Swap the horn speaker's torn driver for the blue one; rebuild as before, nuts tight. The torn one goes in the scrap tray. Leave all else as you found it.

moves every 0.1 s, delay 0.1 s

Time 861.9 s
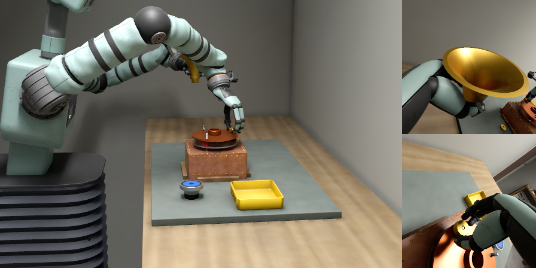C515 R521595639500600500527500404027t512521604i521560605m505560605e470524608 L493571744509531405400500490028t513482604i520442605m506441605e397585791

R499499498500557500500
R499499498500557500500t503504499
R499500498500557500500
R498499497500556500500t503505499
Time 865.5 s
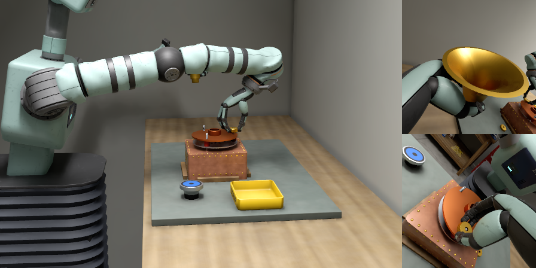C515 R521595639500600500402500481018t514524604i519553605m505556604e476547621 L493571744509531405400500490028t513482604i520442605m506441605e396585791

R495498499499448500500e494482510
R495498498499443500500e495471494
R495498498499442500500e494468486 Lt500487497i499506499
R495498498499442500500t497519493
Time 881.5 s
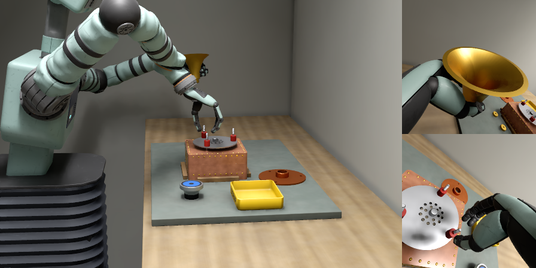C515 R502592627500600500597500474027t513520604i520558606m505559605e454513571 L493572744509531405400500490028t513481604i520442606m506441605e397585791

R498514499
R499516499
R499515499
R499511499
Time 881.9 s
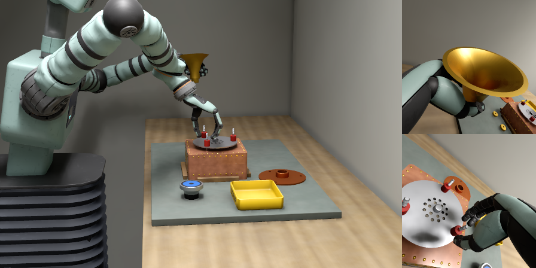C515 R502598627500600500597500474027t513520604i520558606m505559605e458516572 L493572744509531405400500490028t513481604i520442606m506441605e397585791

R499506499t500502500i500497500m500498500
R499502499t500505500i500494500m500496500
hold
Rt500504500i500494499m500496500
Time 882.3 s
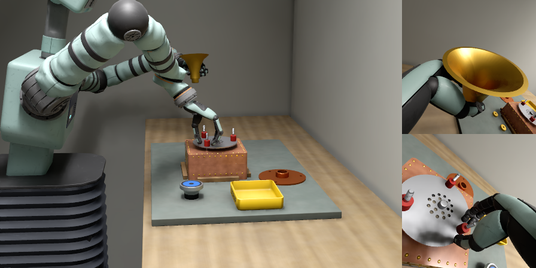C515 R502601627500600500597500474021t513523604i520555606m505557605e459517573 L493571744509531405400500490028t513481604i520442606m506441605e397585791

R499499499t500504500i500494499m500496500
Ri500495500m500496500
Rt500504500i500501500m500496500
Rt500504500m500496500
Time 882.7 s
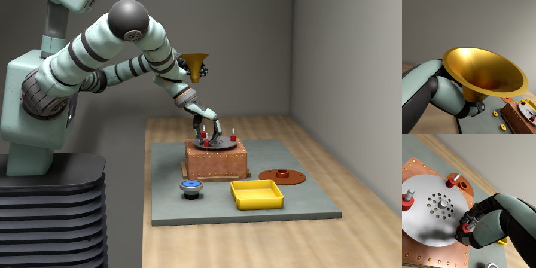C515 R502601627500600500597500474012t513527604i520550606m505552605e459517573 L493572744509531405400500490028t513481604i520442606m506441605e397585791

Rt500499500m500496500
Rt500502499i500497499m500500499
Rt500506498i500495499m500498498
Rt500508498i499495499
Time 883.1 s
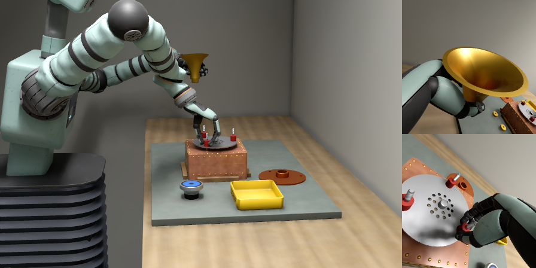C515 R502601627500600500597500474011t513528604i520551605m505551605e459517573 L493571744509531405400500490028t513481604i520442606m506441605e397585791

Rm500497499
hold
Rt501506498
hold
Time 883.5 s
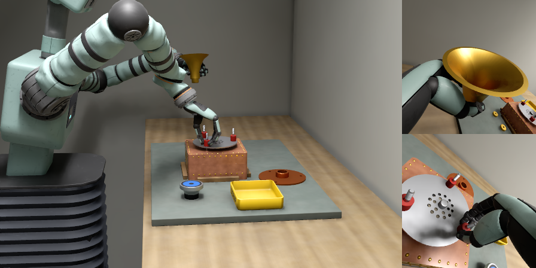C515 R502601627500600500597500474009t513529604i520550605m506550605e459517573 L493571744509531405400500490028t513481604i520442606m506441605e397585791

Ri500496499
R499498499
R499493499
R499488499
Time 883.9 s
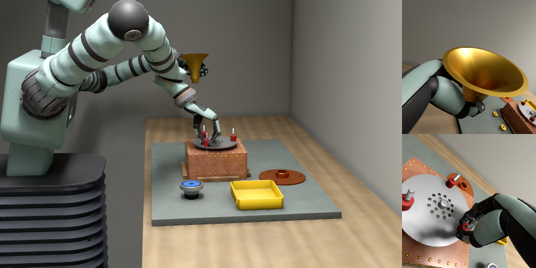C515 R502601627500600500597500474009t513529604i520550605m506550605e458517572 L493571744509531405400500490028t513481604i520442606m506441605e397585791

R499485499
R499484499
R499485499
R498485499
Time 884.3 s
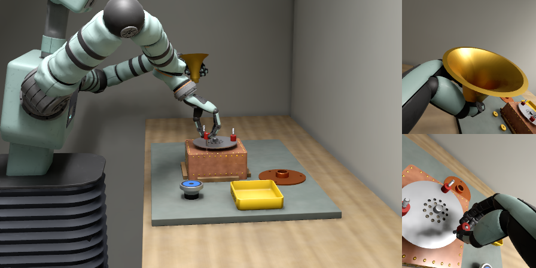C515 R502595627500600500597500474009t513529604i520550605m506550605e456514571 L493571744509531405400500490028t513481604i520442606m506441605e397585791

R498484502
R497484508
R494487520
R492490532
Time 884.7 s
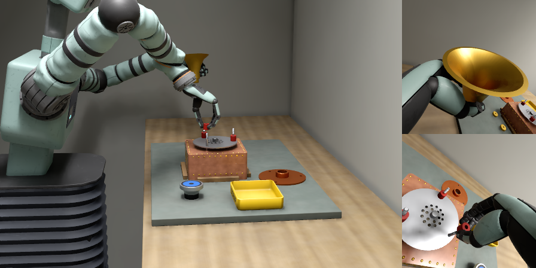C515 R501589630500600500597500474009t513529604i520550605m506550605e454511574 L493571744509531405400500490028t513481604i520442606m506441605e397585791

R489494544
R487499552t501507498i499495498
R487505555t501508498i498494498m500496499
R486510554t501509497
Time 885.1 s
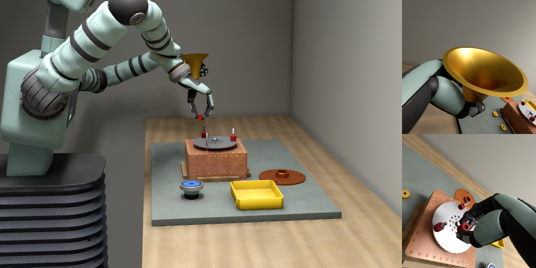C515 R497588650500600499597500474008t513529604i520550605m506550605e459509595 L493572744509531405400500490028t513481604i520442606m506441605e397585791

R486517553
R487525550
R489533544
R491539536
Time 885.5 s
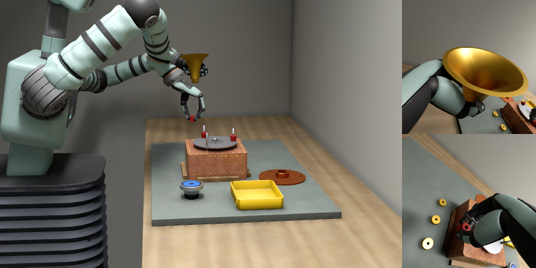C515 R491597674500600499597500474008t513529604i520550605m506550605e463517618 L493571744509531405400500490028t513481604i520442606m506441605e397585791

R493541524
R496539513
R498531505501499500500
R499521501
